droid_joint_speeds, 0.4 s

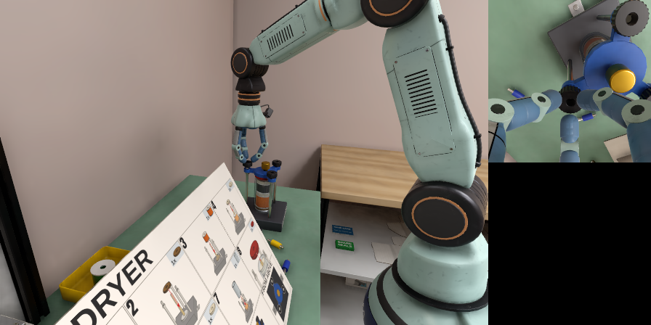R joints 26 7 100 5 64 -152, 389 -187 188, 0 0 -100, -56 83 0, 18, tips 0 -17 146, 14 8 146, -15 8 146. Torso joints 223. Base. Camera 203 543 448, 24 -91 -35, -96 -27 3

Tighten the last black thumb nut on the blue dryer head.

[0.00, 0.02, 0.02, 0.00, -0.04, 0.03, 0.86, 0.000, 0.000, 0.000, 0.000, 0.000, 0.000, 0.000, 0.000, 0.000, 0.000, 0.000, 0.000, 0.000]
